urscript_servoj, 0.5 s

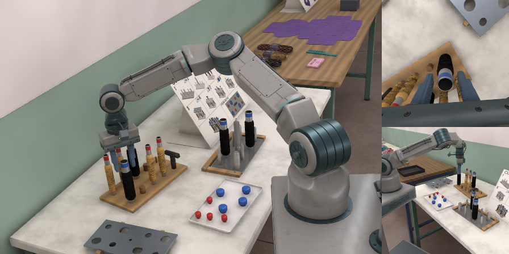R joints -122 -65 -113 84 -62 72 73, 608 -220 151, 0 0 -100, 84 55 0, 41. Torso joints 572. Base. Camera 194 993 906, 14 -88 -46, -99 -11 -10
servoj([-2.1221, -1.1431, -1.9728, 1.4679, -1.0781, 1.2534, 1.2685])
rq_move(160)
set_torso([0.572])
set_base([0.000, 0.000, 0.0000])

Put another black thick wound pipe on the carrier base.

servoj([-2.1222, -1.1443, -1.9728, 1.4669, -1.0783, 1.2531, 1.2679])
rq_move(209)
set_base([0.000, 0.000, 0.0002])
